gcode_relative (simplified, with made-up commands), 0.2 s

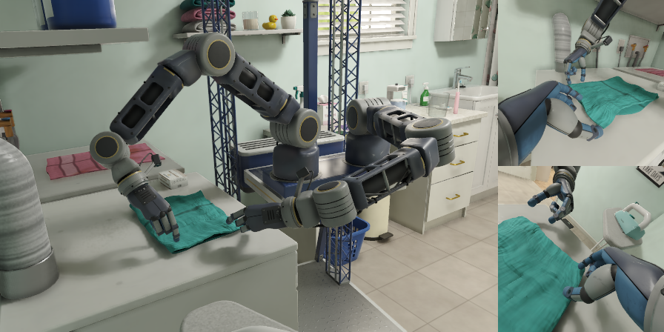R 434 -574 37, -8 25 -97, 95 31 0, 27, tips 12 12 104, 12 67 105, 5 36 62, -8 34 56. L 463 -409 43, -83 -16 -54, -8 98 -18, 41, tips 13 -3 104, 12 -75 105, 6 -37 62, -9 -33 55. Camera 1203 -679 427, -89 34 -31, 38 93 -5

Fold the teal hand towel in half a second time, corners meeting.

T1 G91 G1 X-12.1 Y-2.1 Z15.2 A-2.2 B-0.4 C-1.0 S28.6
T1 M100 (index) 1.3 0.2 0.0
T2 G91 G1 X-14.1 Y-4.8 Z11.0 A-5.2 B-10.6 C-8.1 S40.6
